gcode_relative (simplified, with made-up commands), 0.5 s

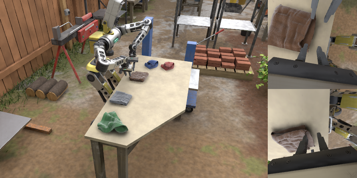R 270 -126 809, 6 39 -92, -100 -1 -7, 30. L 268 -22 808, 7 -42 -90, -100 -3 -7, 30. Base. Camera 831 -1738 1803, -25 79 -56, 95 30 1

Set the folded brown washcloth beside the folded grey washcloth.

T1 G91 G1 X12.3 Y0.4 Z42.9 A0.0 B1.7 C0.4 S30.4
T2 G91 G1 X11.8 Y0.0 Z43.4 A0.1 B1.5 C0.1 S29.9
